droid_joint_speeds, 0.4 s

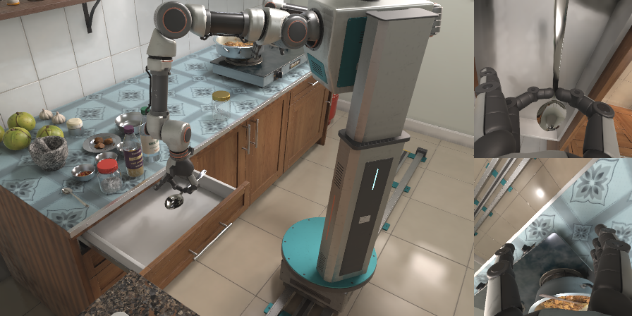R joints 76 -9 -74 60 69 -98 -24, 644 91 976, 0 0 -100, 0 100 0, 126, tips 0 -75 145, 23 74 147, 0 74 147, -23 74 147. L joints -16 104 -86 95 -126 -15 -94, -18 658 760, 0 -1 -100, -66 -75 1, 2, tips 0 13 129, 23 -92 138, 0 -6 130, -23 -92 138. Torso joints 733. Base. Camera -1071 812 1608, 79 -26 -56, -31 -95 1

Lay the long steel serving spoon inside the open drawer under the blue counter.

[0.00, 0.00, 0.00, 0.00, 0.00, 0.00, 0.00, 0.00, 0.000, 0.000, 0.000, 0.000, 0.000, 0.000, 0.000, 0.000, 0.000, 0.000, 0.000, 0.000, -0.03, -0.51, 0.14, -0.51, -0.26, 0.08, 0.16, 1.00, 0.000, 0.000, 0.000, 0.000, 0.000, 0.000, 0.000, 0.000, 0.000, 0.000, 0.000, 0.000, 0.000, 0.000, 0.000, 0.000]
